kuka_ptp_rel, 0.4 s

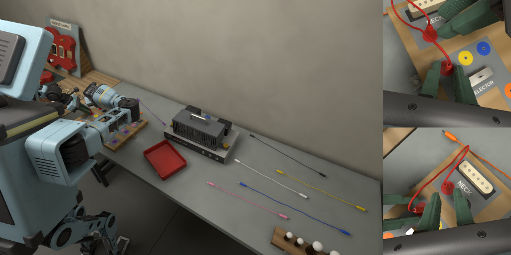R joints 96 12 -88 84 56 -59 38, 583 66 77, 43 37 -82, 64 -77 -2, 21. L joints 110 44 -111 104 81 -32 4, 537 117 57, 32 -52 -79, -86 -51 -1, 21. Torso joints 457. Base. Camera -287 -745 864, 70 16 -70, 21 -98 -1

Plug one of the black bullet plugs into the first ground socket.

R: PTP_REL {A1 7.52, A2 6.81, A3 2.31, A4 10.74, A5 7.35, A6 -9.36, A7 -1.19}
R: GRIP(58.6)
L: PTP_REL {A1 1.51, A2 2.34, A3 0.45, A4 2.31, A5 1.42, A6 -1.46, A7 -0.90}
SET_torso({t1 0.8})
